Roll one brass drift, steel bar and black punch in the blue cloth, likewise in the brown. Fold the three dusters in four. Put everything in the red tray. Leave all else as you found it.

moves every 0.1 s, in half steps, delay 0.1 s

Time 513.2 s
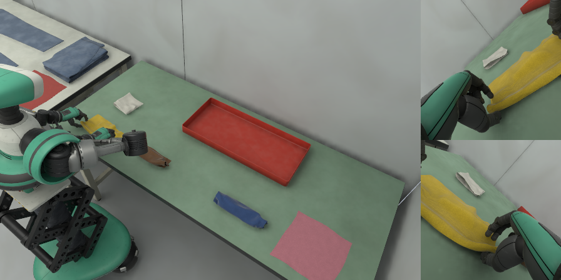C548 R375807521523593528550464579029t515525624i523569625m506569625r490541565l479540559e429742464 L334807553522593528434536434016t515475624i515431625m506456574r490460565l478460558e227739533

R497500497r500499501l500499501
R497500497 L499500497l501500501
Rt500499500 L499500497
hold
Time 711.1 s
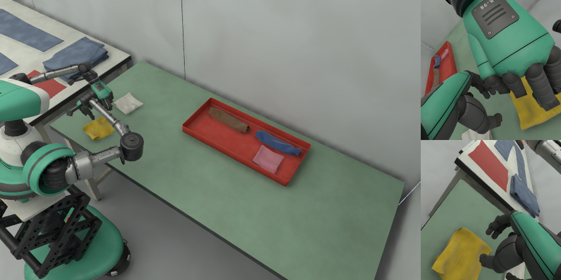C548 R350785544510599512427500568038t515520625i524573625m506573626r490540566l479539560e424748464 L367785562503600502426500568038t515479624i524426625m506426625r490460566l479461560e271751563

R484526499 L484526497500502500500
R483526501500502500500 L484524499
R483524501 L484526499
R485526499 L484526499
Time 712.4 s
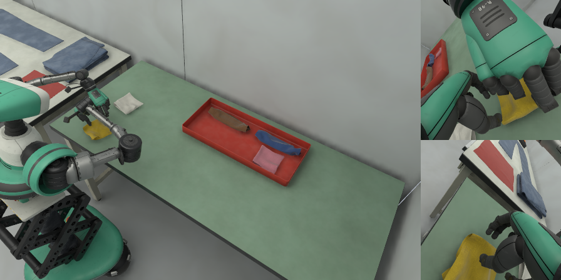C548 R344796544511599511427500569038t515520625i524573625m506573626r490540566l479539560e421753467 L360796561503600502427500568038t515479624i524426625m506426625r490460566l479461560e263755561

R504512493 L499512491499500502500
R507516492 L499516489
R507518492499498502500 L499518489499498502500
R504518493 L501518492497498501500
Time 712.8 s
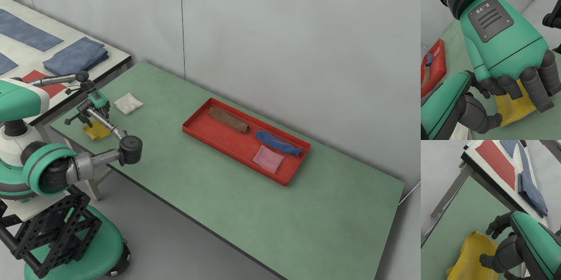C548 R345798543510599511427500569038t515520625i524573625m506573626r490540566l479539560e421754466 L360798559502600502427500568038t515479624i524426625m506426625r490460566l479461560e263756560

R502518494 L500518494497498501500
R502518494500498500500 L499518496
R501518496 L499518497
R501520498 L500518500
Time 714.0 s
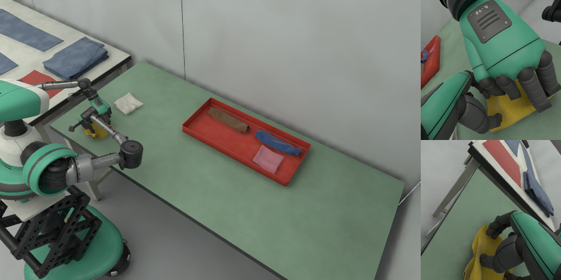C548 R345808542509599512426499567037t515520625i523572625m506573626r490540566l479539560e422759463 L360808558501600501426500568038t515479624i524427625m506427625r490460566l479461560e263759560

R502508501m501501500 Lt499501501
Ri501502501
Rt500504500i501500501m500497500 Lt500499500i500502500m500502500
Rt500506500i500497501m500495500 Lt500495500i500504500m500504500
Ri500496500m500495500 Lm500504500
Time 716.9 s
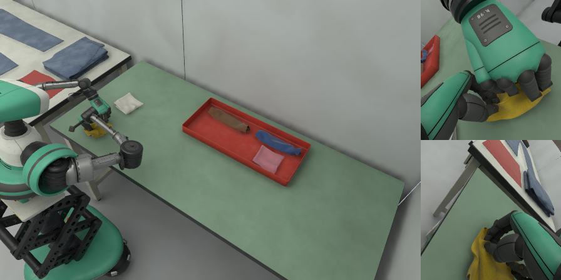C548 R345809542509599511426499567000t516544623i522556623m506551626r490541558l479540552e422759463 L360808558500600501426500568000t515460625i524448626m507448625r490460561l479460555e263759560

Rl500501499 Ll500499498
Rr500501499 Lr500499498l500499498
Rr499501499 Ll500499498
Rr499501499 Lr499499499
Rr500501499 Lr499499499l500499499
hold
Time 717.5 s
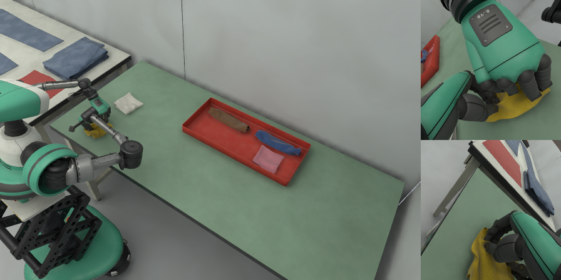C548 R346809542509599511426499567000t516544623i522556623m506551626r490542556l478541551e422759463 L360808558500600500426500568000t515460625i524448626m507448625r490459557l478458551e263759560

Lr500499499
Lr500498499
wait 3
R500500500 L501504503
R500494500 L501498503
R500488500 L502492501
R498482499 L500486500
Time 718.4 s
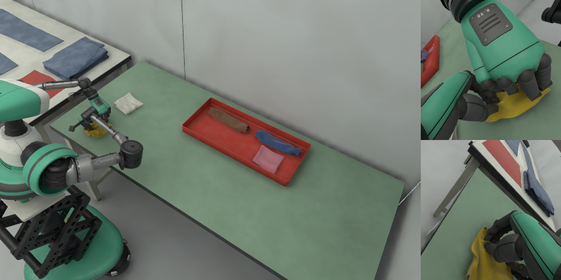C548 R346808542509599511426499567000t516544623i522556623m506552626r490543556l478541551e422759463 L360808558500600500426500568000t515460625i523448626m507448625r490457556l478458551e263759560

R499480497 L500482500
R501480498 L498480499
R501480498 L500480500
R500480500 L500480500
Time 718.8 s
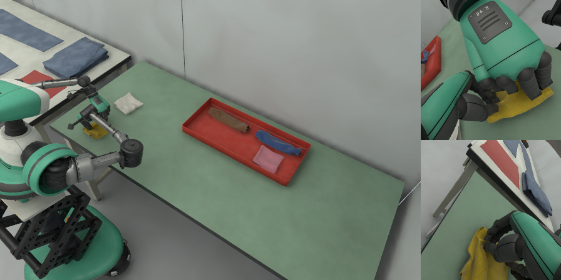C548 R346804542509599511426499567000t516544623i522556623m506552626r490543556l478541551e422757463 L360804558500600501426500568000t515460625i523448626m507448625r490457556l478458551e263758560

R498480499 L500480500
R500480500 L500480500
R500484500 L500484500
R500488500 L501488498
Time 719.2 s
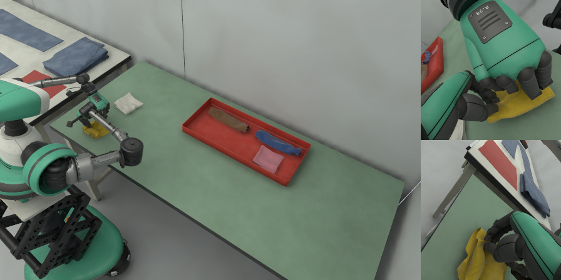C548 R346800542509599511426499567000t516544623i522556623m506552626r490543556l478541551e422756464 L360800558500600501426500567000t515460625i523448626m507448625r490457556l478458551e263757560

hold
L500496500
hold
hold
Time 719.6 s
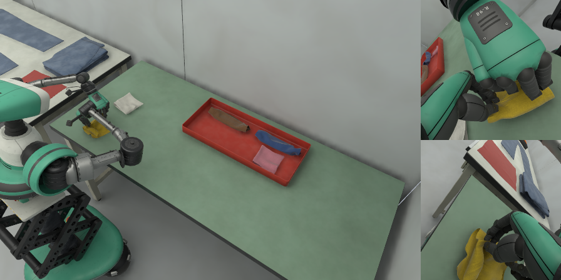C548 R346799542509599511426499567000t516544623i522556623m506552626r490543556l478541551e422755464 L360799558500600501426500568000t515460625i523448626m507448625r490457556l478458551e263757560

hold
R500494500 L500496500
R500490500 L500492500
R500484500 L500484500
R501480498 L501480498
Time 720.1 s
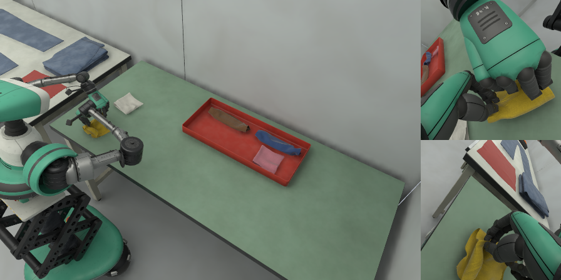C548 R346798542509599511426499567000t516544623i522556623m506552626r490543556l478541551e422755464 L360798558500600501426500567000t515460625i523448626m507448625r490457556l478458551e263756561

R501474498 L501474498
R501470498 L501470498500498500500
R500464500500498500500 L500464500
R500460500 L502462501
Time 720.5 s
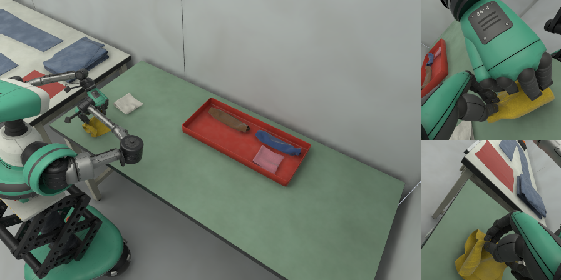C548 R346793542509599511426499567000t516544623i522556623m506552626r490543556l478541551e423753464 L360793558500600500426500567000t515460625i523448626m507448625r490457556l478458551e263755561

R503460499e503474505 L503460499503500499500e503480505
R503460499501498498500 L504460499
R504460499 L503462499500498500500
R503460499 L504462499500498500500
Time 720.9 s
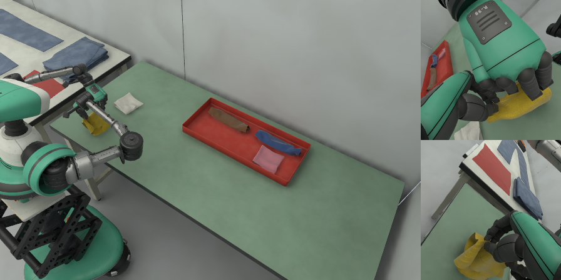C548 R346784542510599511425500566000t516544623i522556623m506552626r490543556l478541551e423748465 L361785558501600502426500567000t515460625i523448626m507448625r490457556l478458551e264752562

R506460500 L506462500
R506460500501498498500 L506460500
R510460501 L510458501501498498500
R512458502503498499500 L512458502503498499500
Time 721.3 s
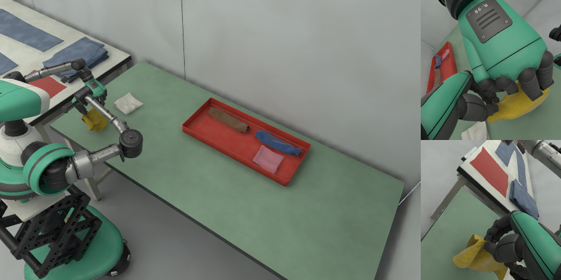C548 R348777542510599512425500566000t516544623i522556623m506552626r490543556l478541551e423745466 L362777558501600502425500566000t515460625i523448626m507448625r490457556l478458551e266749563

R516458501 L514460503
R518462502503500499500 L516462503503500499500
R520466503501500498500 L518466504
R520470503501498498500 L520468505503498499500
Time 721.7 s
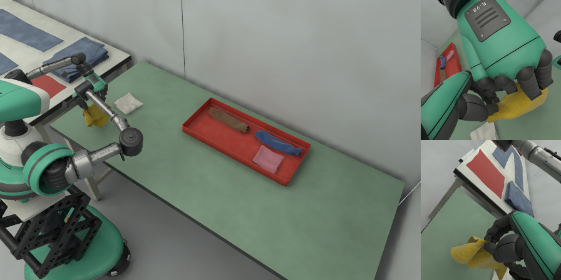C548 R351768542511599513424500566000t516544623i522556623m506551626r490543556l478541551e424741465 L365769559502600503424500565000t515460625i523448626m507448625r490457556l478458551e269747563

R520472503503498499500 L520472505503498499500
R522476503503498499500 L522476503503498497500
R524478504501498498500 L524478504
R526480505501498498500 L525480506501498498500
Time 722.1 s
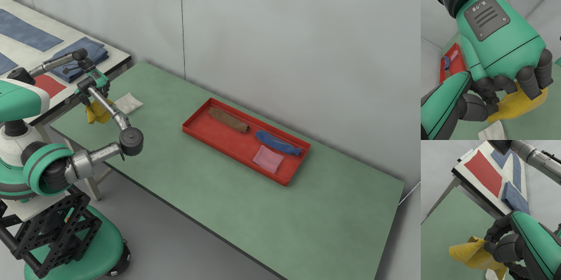C548 R355763543512598514424500564000t516544623i522556623m506551626r490543556l478541551e425739464 L369763560504600505423500564000t515460625i523448626m507448625r490457556l478458551e274745564

R530480506503498499500 L529480508501498498500
R532480506503498499500e508490488 L531482508503498499500e528482499
R533482507503498499500e506488487 L533482507503498499500
R536484506501498498500 L535482508503496499500
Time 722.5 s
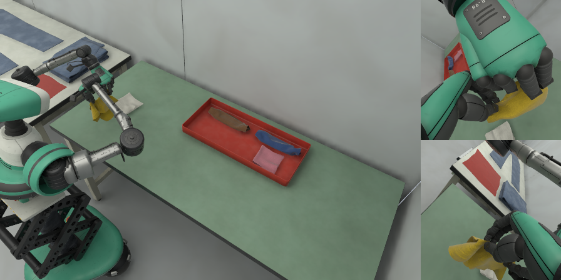C548 R362759545513598516423500563000t516544623i522556623m506551626r490543556l478541551e426738462 L375759562504600506423500563000t515460625i523448626m507448625r490457556l478458551e280742564

R540486507501498498500 L537486508
R539488509501498498500 L539488509503498499500
R539490509503498499500 L539490511
R535492508 L535492510503498497500
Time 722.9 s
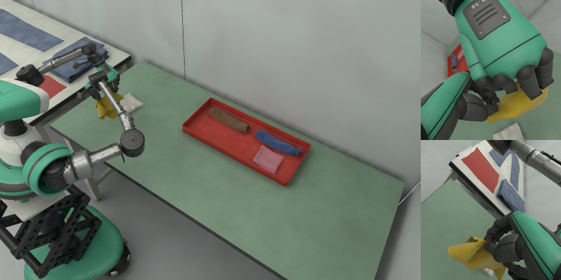C548 R369757546513598517422500562000t516544623i522556623m506551626r490543556l478541551e427737460 L383757564505600507422499562000t515460625i523448626m507448625r490457556l478458551e287739563

R532494506 L529494508
R524496504501498498500 L523496506
R520498505 L520496505
R514498503 L515498505501498498500
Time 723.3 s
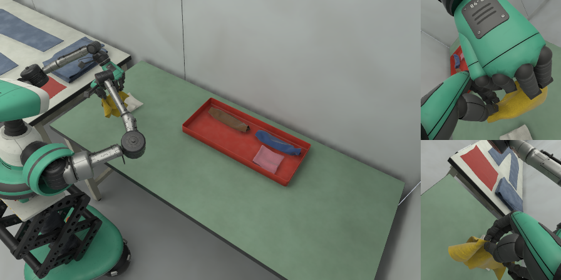C548 R376756548514597518421500561000t516544623i522556623m506551626r490543556l478541551e428737458 L389756565506600508421500561000t515460625i523448626m507448625r490457556l478458551e293738562

R508498501
hold
hold
hold
R500500500
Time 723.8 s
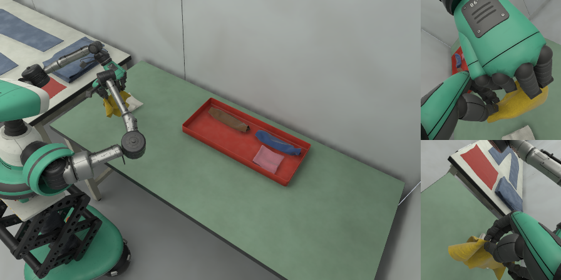C548 R377756548514597518421500561000t516544623i522556623m506551626r490543556l478541551e428737458 L391756566506599508421500561000t515460625i523448626m507448625r490457556l478458551e295737562

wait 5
B501496500
B503489501
B504481501
L508500496 B506474501
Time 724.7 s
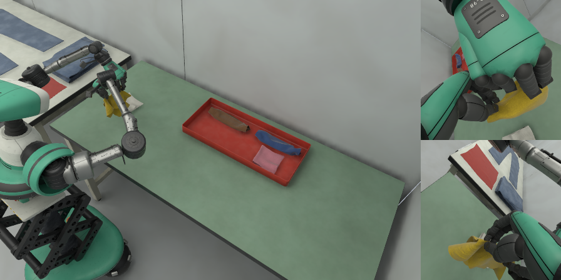C548 R378756548514597518421501561000t516544623i522556623m506551626r490543556l478541551e430737457 L391756565507599508421501561000t515460625i523448626m507448625r490457556l478458551e296738561

B508467501
B510461502
L503500499499500502500 B510455503
B512450503
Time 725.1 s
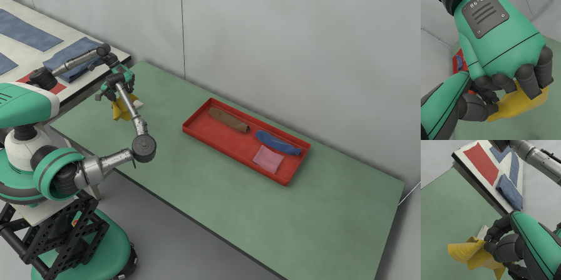C548 R390756542514597518421500561000t516544623i522556623m506551626r490543556l478541551e442737452 L403756560506599508420500560000t515460625i523448626m507448625r490457556l478458551e308738556

B513444503
B515439503
R503500499 B515435503
B516432503
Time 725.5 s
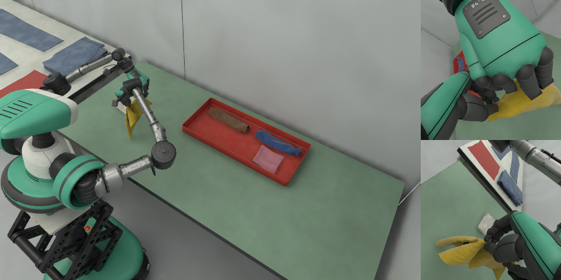C548 R410756534514597518420500560000t516544623i522556623m506551626r490543556l478541551e462737444 L423756551506600507420500560000t515460625i523448626m507448625r490457556l478458551e328737546

B517429503
B518427504
B518425504
B518424504
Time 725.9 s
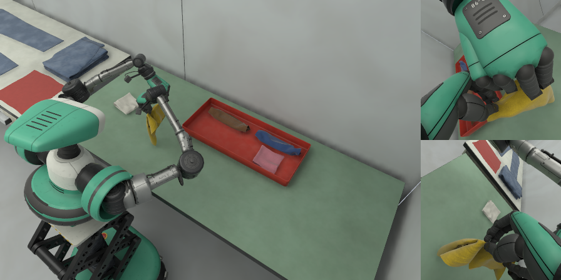C548 R436756522514597518420500560000t516544623i522556623m506551626r490543556l478541551e489737433 L449756540506600508419500559000t515460625i523448626m507448625r490457556l478458551e354737534

B518424504
B518426504
B517427503
B517429503
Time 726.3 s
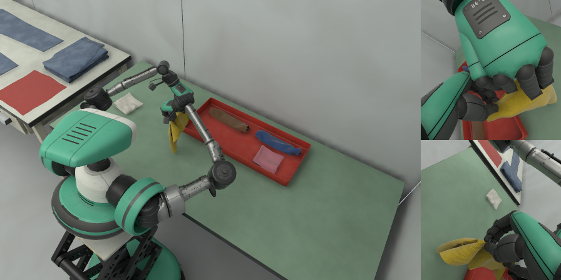C548 R464756511513597518419500559000t516544623i522556623m506551626r490543556l478541551e518737422 L477756529505600508419500558000t515460625i523448626m507448625r490457556l478458551e382737522

B516431503
B516434504
B515438503
B514443503
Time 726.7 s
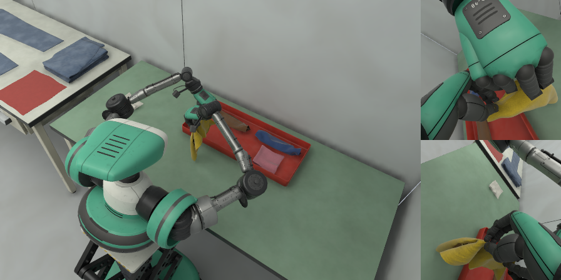C548 R490756500513597518419500558000t516544623i522556623m506551626r490543556l478541551e545737412 L503756518505600508418500557000t515460625i523448626m507448625r490457556l478458551e407737510

B512449502
B511454502
B509460502
B508467502
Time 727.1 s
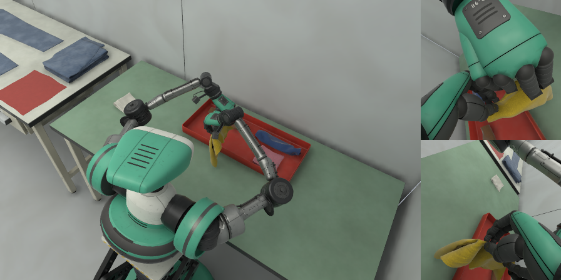C548 R510756493513597518418500557000t516544623i522556623m506551626r490543556l478541551e565737405 L523756511505600508418500557000t515460625i523448626m507448625r490457556l478458551e427737502

B506474502
B505481501
B503487501
hold
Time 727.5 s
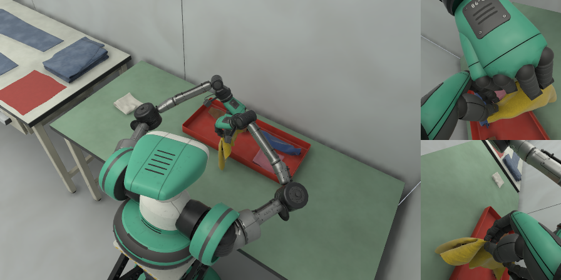C548 R520756488513597519418500557000t516544623i522556623m506551626r490543556l478541551e576737401 L533756507505600508417500556000t515460625i523448626m507448625r490457556l478458551e438737498

hold
hold
hold
hold
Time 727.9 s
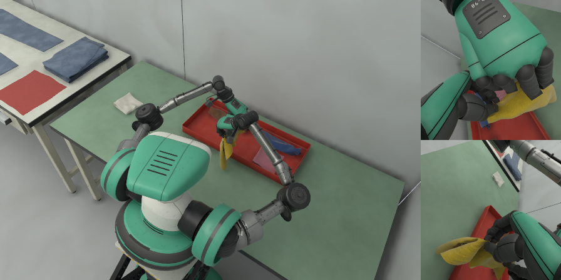C548 R521756488513597519418500557000t516544623i522556623m506551626r490543556l478541551e578737401 L534756506505600508417500556000t515460625i523448626m507448625r490457556l478458551e439737497

hold
hold
hold
hold
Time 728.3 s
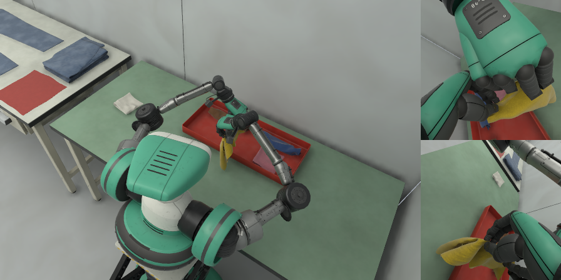C548 R521756488513597519418500557000t516544623i522556623m506551626r490543556l478541551e578737401 L534756506505600508417500556000t515460625i523448626m507448625r490457556l478458551e439737497

hold
hold
hold
hold
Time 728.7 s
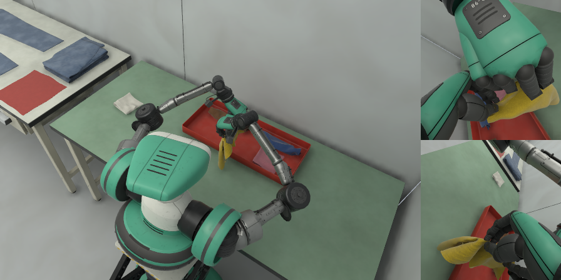C548 R521756488513597519418500557000t516544623i522556623m506551626r490543556l478541551e578737401 L534756506505600508417500556000t515460625i523448626m507448625r490457556l478458551e439737497

hold
hold
hold
hold
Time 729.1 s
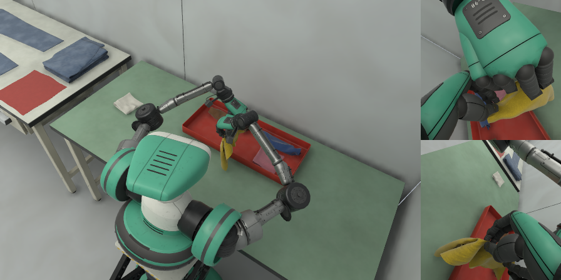C548 R521756488513597519418500557000t516544623i522556623m506551626r490543556l478541551e578737401 L534756506505600508417500556000t515460625i523448626m507448625r490457556l478458551e439737497

hold
hold
hold
hold
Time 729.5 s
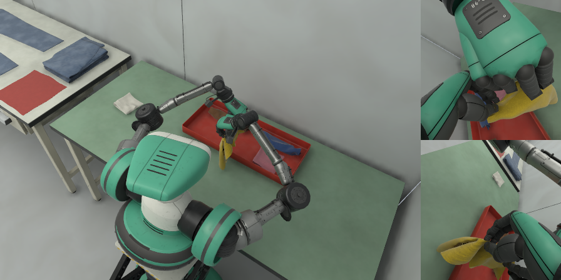C548 R521756488513597519418500557000t516544623i522556623m506551626r490543556l478541551e578737401 L534756506505600508417500556000t515460625i523448626m507448625r490457556l478458551e439737497

hold
hold
hold
hold
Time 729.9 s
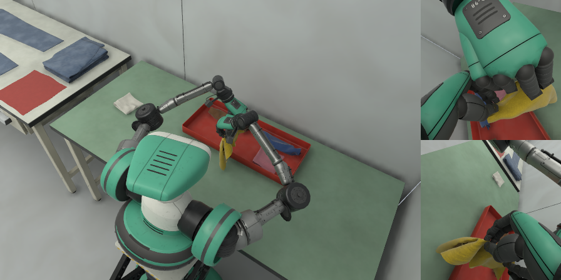C548 R521756488513597519418500557000t516544623i522556623m506551626r490543556l478541551e578737401 L534756506505600508417500556000t515460625i523448626m507448625r490457556l478458551e439737497

hold
R500500500t503527485i499491496m498485490r500500501l500500501
R500502500t501507495i500501499m500500496r500498503l501499503
R502504501t499485501i501512502m500515500r500498505l501498507
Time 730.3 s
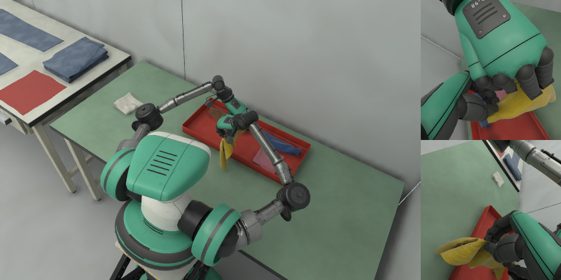C548 R521756488513597519418500557000t516544623i522556623m507552626r490543556l478541551e578737401 L534756506505600508417500556000t515460625i523448626m507448625r490457556l478458551e439737497

R501506503t498478502i501514502m499518500r500498508l500499504
R501506503t497476503i501512502m499518501
R501506503t499488501i500505500m500508500r500500504l500500502
R502506501t500497500m500502500
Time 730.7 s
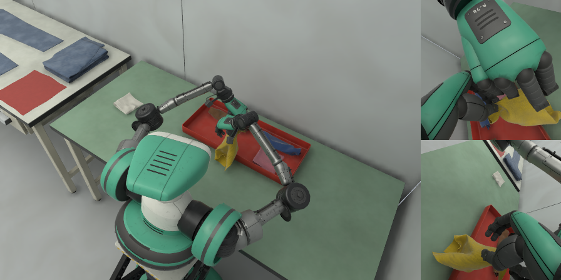C548 R522757489513597518418500557029t515525624i524570625m506570625r490540564l478540556e578738401 L534756506505600508417500556000t515460625i523448626m507448625r490457556l478458551e439737497

R502506501
R501506503m500499500l500500501
R501506503
R499506502
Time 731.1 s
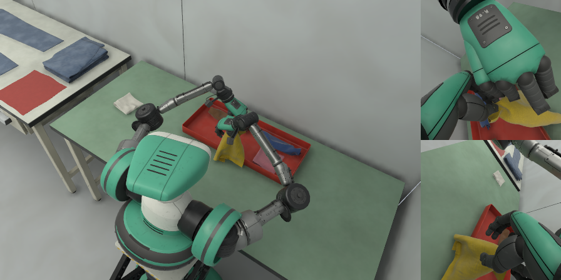C548 R522758489513597519418500557034t515522624i523571625m506572625r490540566l478540558e578739401 L534756506505600508417500556000t515460625i523448626m507448625r490457556l478458551e439737497

R500504500
Rl501499501
hold
hold
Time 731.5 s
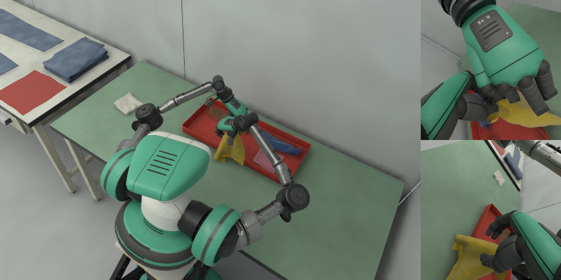C548 R522759489513597519418500557034t515522624i523571625m506571625r490540566l478539559e578739401 L534756506505600508417500556000t515460625i523448626m507448625r490457556l478458551e439737497

R497492497
R492484491
R489474484
R486470478
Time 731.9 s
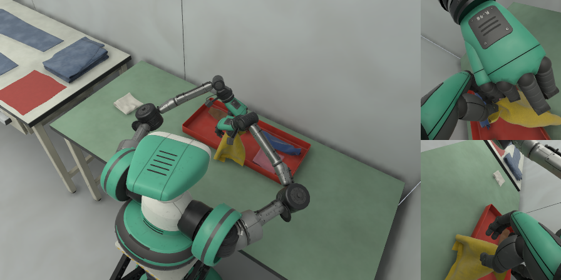C548 R522758489513597519418500557034t515522624i523571625m506571625r490540566l479539560e578739401 L534756506505600508417500556000t515460625i523448626m507448625r490457556l478458551e439737497

R487478477502506501500
R489490475504510499500
R492498474506514500500
R494500473508514501500
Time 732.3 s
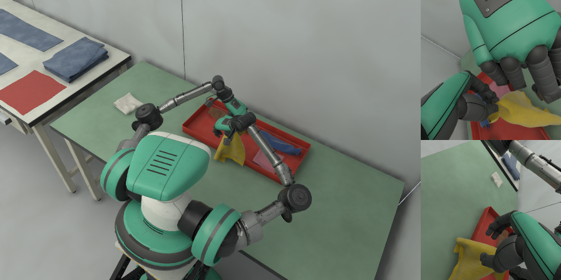C548 R519754484514597520420499560034t515522624i523571625m506571625r490540566l479539560e579737399 L534756506505600508417500556000t515460625i523448626m507448625r490457556l478458551e439737497

R498500470508514501500
R502500469508516501500
R504502470508516501500
R506504468508514501500
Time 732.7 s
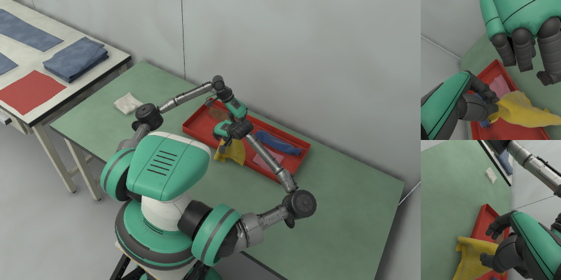C548 R519754479516596524426495568034t515522624i523571625m506571625r490540566l479539560e582737393 L534756506505600508417500556000t515460625i523448626m507448625r490457556l478458551e439737497

R511504468508514501500e516498459
R515504467506514500500e515496456
R520506467506516500500
R522506467508516501500
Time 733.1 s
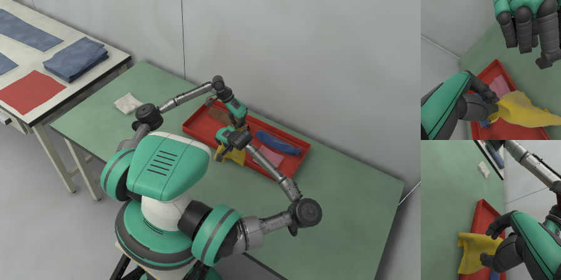C548 R521755472518594527434491575034t515522624i523571625m506571625r490540566l479539560e585737385 L534756506505600508417500556000t515460625i523448626m507448625r490457556l478458551e439738497

R524508468508514503500
R524508472506512502500
R520506479504510499500
R513504486503506499500
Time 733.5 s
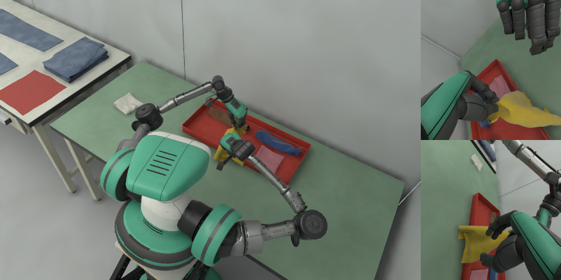C548 R526756466520593531442486580034t515522624i523571625m506571625r490540566l479539560e587739374 L534756506505600508417500556000t515460625i523448626m507448625r490457556l478458551e439737497

R507502492
R503502497500502500500
R500500500
hold
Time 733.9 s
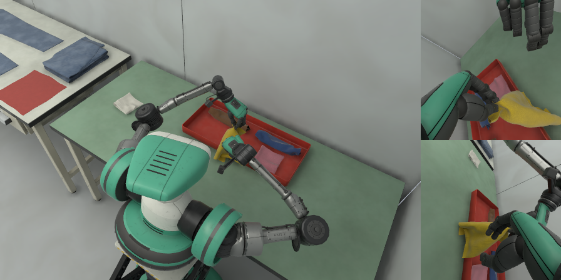C548 R528757464521593531444485582034t515522624i523571625m506571625r490540566l479539560e588739371 L534756506505600508417500556000t515460625i523448626m507448625r490457556l478458551e439737497

hold
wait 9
R504500495497502503500t500499500i500501500m500501500 L497494497
R507502492496506507500 L495490496
R511502487492510510500 L492482493
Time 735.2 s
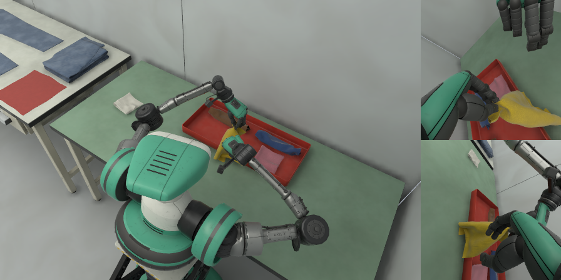C548 R528757464521593530445485582034t515522624i523571625m506572625r490540566l479539560e588739371 L534755506505600508417500556000t515460625i523448626m507448625r490457556l478458551e439737497

R515504482491512514500 L488478492
R520506479488516517500 L483470488
R523508476487520521500 L480468485
R524510474484522522500 L479468482
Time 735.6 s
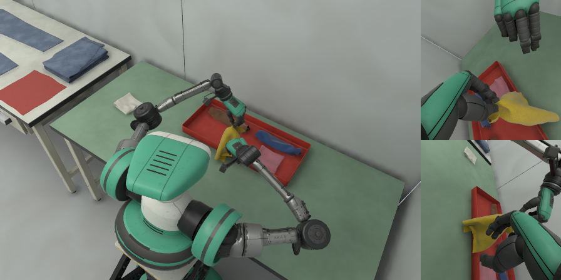C548 R531758460514596523454486587036t515521624i523572625m506572625r490540566l479539560e588739367 L531751505505600508417500556000t515460625i523448626m507448625r490457556l478458551e437736497

R524512474484522522500 L478468484
R523514476482522521500 L476470483
R522516480482522521500 L477474482
R519516481484522522500 L475478481499500502500
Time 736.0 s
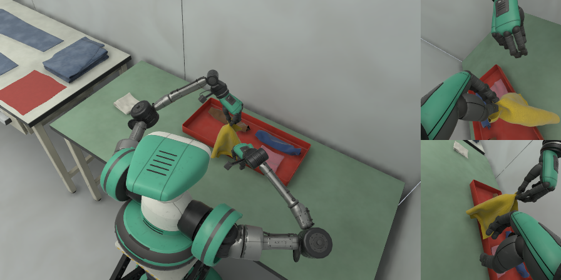C548 R535760455501599511470490595036t515521624i523572625m506572625r490540566l479539560e588740360 L527745501506600508417500556000t515460625i523448626m507448625r490457556l478458551e434734498

R517516482486522523500 L475478481497498501500
R514516484485522525500 L473480480497498501500
R513518486487522525500 L470482482497496503500
R511520487495520528500 L470482482
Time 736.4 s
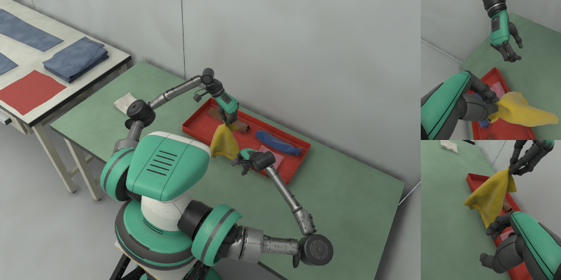C548 R538764451486599501486497599036t515521624i523572625m506572625r490540566l479539560e588741354 L522740497505600507417500555000t515460625i523448626m507448625r490457556l478458551e430733498

R511522485501520528500 L471482480497496503500
R511522485503518528500 L470482477e477492501
R511524487503518528500 L469482479495498503500e475492500
R508528488502518530500 L467484478495498503500e473494499
